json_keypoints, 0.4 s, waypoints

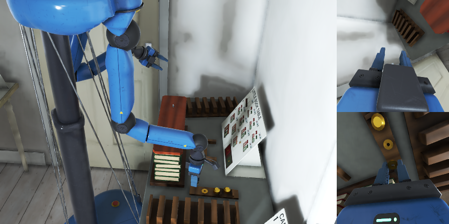R 334 -335 66, 0 1 -100, -69 -73 0, 27. L 428 227 369, 82 0 -58, -58 1 -82, 43. Base. Camera -271 -1291 1209, 36 74 -57, 90 -43 2
{"right": {"points": [334.9, -336.0, 185.7, 350.4, -318.1, 65.7, 318.3, -352.2, 65.6]}, "left": {"points": [330.3, 227.1, 438.2, 410.1, 227.5, 343.1, 446.5, 227.2, 394.8]}, "base": [0.0, 0.0, 0.000]}

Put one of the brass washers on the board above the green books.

{"right": {"points": [379.0, -265.9, 298.4, 388.0, -248.2, 178.3, 368.3, -283.3, 178.4]}, "left": {"points": [330.5, 226.9, 438.1, 410.2, 227.4, 343.0, 446.7, 227.0, 394.7]}, "base": [0.0, -0.1, 0.000]}
